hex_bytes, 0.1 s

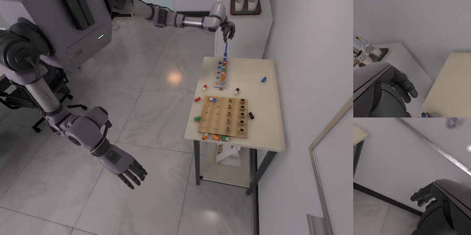R -236 641 296, 0 100 0, 88 0 -47, 96, tips 15 -12 123, 26 105 124, 5 106 125, -16 106 122, -40 102 103. L 259 628 1125, 3 100 1, -69 3 -72, 34, tips 15 -22 124, 23 -71 125, 5 -71 125, -11 -40 63, -27 -39 56. Base. Camera 849, -8 77 63, 100 10 0

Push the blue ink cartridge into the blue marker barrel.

8008008008008008000008008008008008008008008008008008008008008008007E97AD8047E3801844863800800800800800800800800800800800800801804812800800800
